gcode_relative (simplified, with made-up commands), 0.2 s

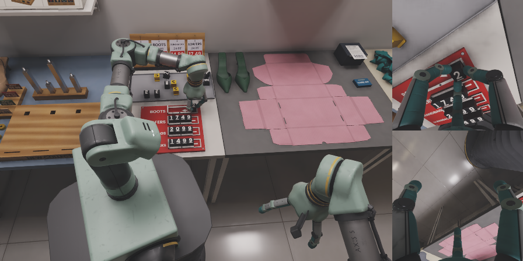R 413 -184 255, 0 0 -100, 0 100 0, 142, tips 0 -82 147, 71 41 147, -71 41 147. L 383 423 45, -1 2 -100, 95 -32 -2, 26, tips 0 20 146, 19 -11 146, -18 -10 146. Base. Camera 76 -242 915, 25 50 -83, 92 -39 4

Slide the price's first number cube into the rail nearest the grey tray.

T2 G91 G1 X-0.3 Y0.2 Z-2.6 A0.0 B0.0 C0.0 S11.3
